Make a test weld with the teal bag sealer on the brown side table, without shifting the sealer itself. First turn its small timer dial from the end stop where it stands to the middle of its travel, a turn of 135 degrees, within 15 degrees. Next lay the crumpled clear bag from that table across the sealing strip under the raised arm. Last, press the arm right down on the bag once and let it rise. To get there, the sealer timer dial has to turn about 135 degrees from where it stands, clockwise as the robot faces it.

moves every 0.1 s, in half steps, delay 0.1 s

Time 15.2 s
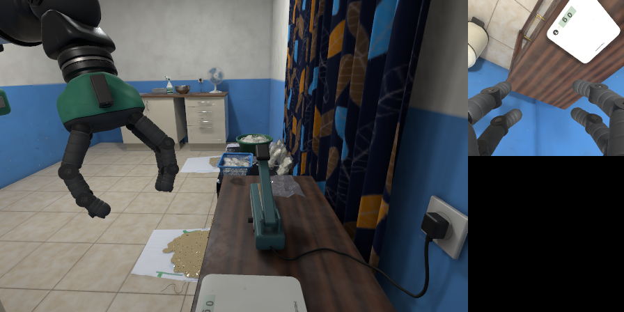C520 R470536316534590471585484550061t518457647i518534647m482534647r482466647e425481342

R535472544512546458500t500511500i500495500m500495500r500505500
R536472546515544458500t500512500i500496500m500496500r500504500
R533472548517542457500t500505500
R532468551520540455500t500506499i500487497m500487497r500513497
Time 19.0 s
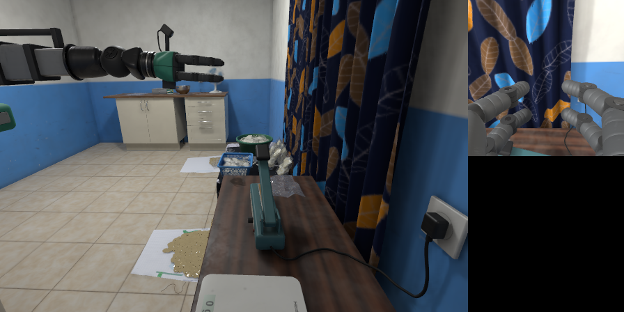C520 R489503399599511498498500400036t518474646i518526647m482526647r482474647e403497400

R501550502e500542500
R501548502e500542500
R500550500e500542500
R500550500e499544498
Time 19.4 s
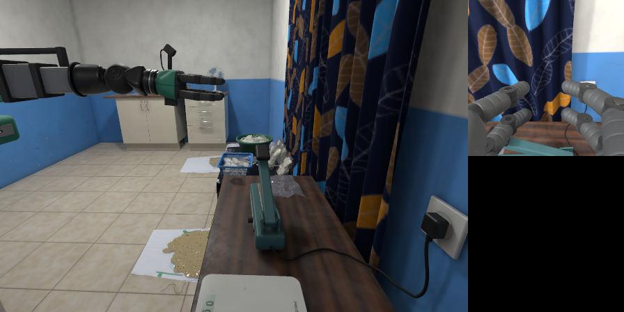C520 R489513400599511498498500400036t518474646i518526647m482526647r482474647e403507400

R500548500e499544498
R500548500e500544500
R500550500e500542500
R500550500e500542500
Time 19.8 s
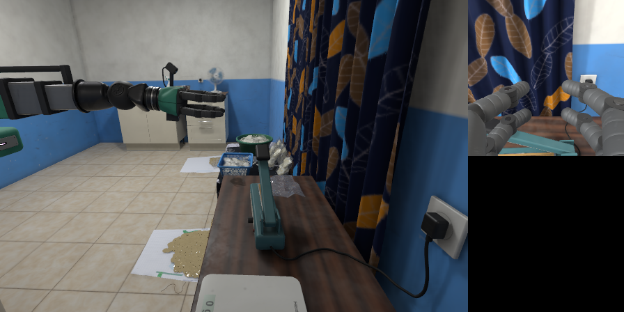C520 R489523399599511498498500400036t518474646i518526647m482526647r482474647e403517400

R500550500e500542500
R500546500e499544498
R500548500e500542500
R498550501e500544500
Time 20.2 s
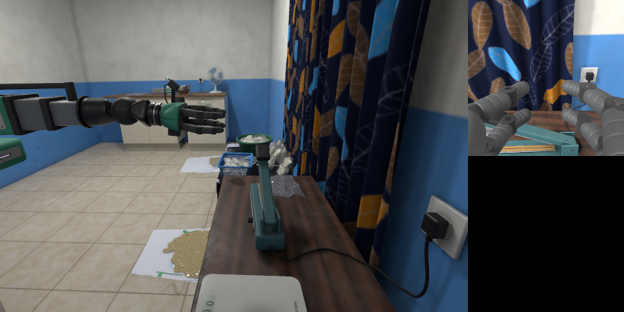C520 R489533399599511498498500400036t518474646i518526647m482526647r482474647e403527400

R498550501e500544500
R500548500e500544500
R500548500e502542499
R500548500e502542499
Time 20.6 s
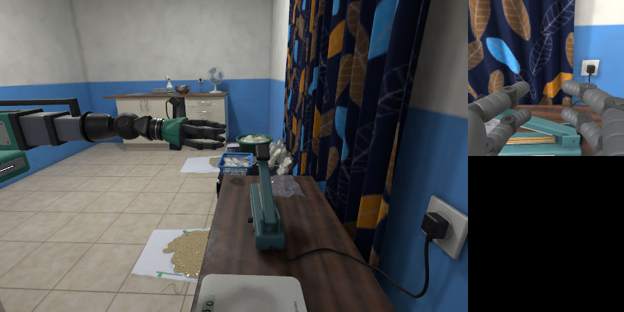C520 R489543399599511498498500400036t518474646i518526647m482526647r482474647e403537400

R500548500e502544499
R500550500e502542499
R500548500e502544499
R500548500e502544499
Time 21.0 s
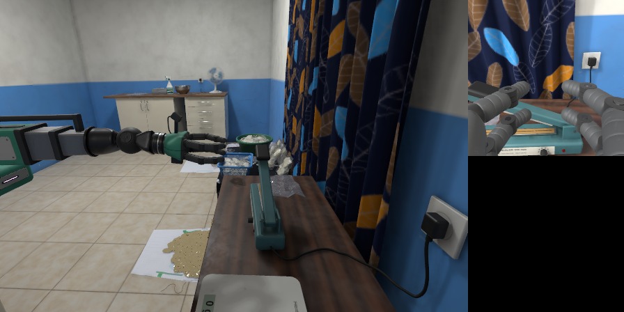C520 R489553399599511498498500400036t518474646i518526647m482526647r482474647e403547400

R501550502e502544499
R501548502e502542499
R500548500e500542500
R500548500e499544498
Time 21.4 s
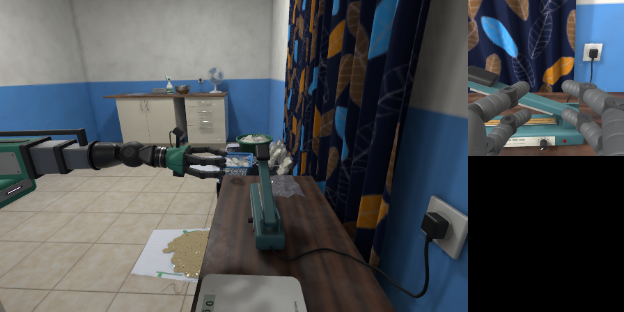C520 R489563400599511498498500400036t518474646i518526647m482526647r482474647e403557400

R500548500e499542498
R500546500e499542498
R500540500e499544498
R500534500e499538498
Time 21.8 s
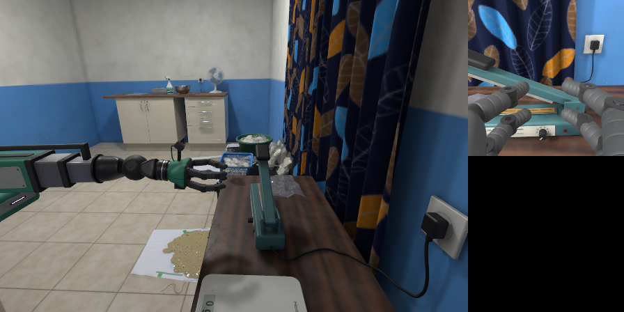C520 R489572399599511498498500400036t518474646i518526647m482526647r482474647e403567400

R500524500e499526498
R500516500e499516498
R500508500
hold
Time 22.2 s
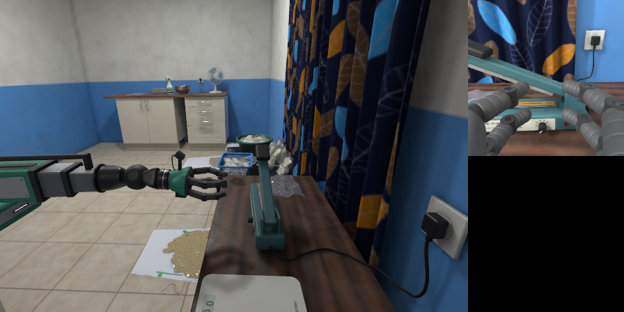C520 R489577399600509498498500400036t518474646i518526647m482526647r482474647e403571400

hold
R500504500
R500514500e499514498
R500528500e499528498
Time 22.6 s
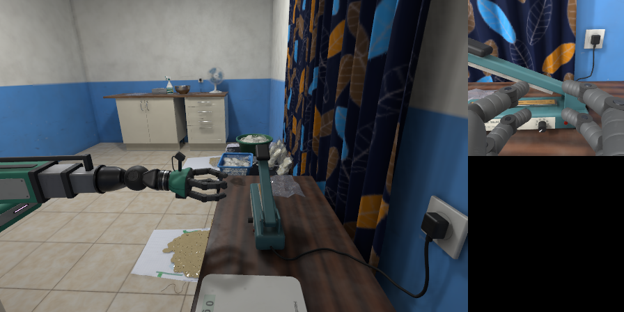C520 R489579399600510498498500400036t518474646i518526647m482526647r482474647e403573400

R500542500e499538498
R500554500e500544500
R500558500e502544499
R500554500e500544500
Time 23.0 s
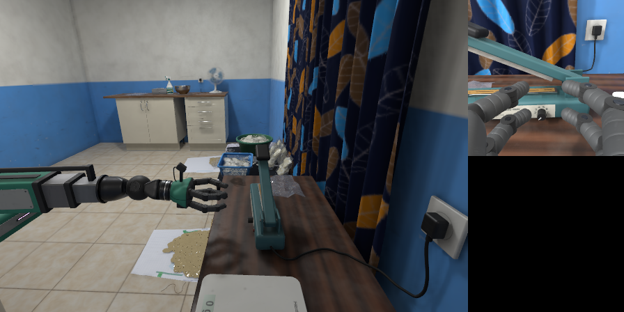C520 R489589399599511498498500400036t518474646i518526647m482526647r482474647e403582400

R500550500e500542500
R500548500e500542500
R500546500e500542500
R500546500e500542500
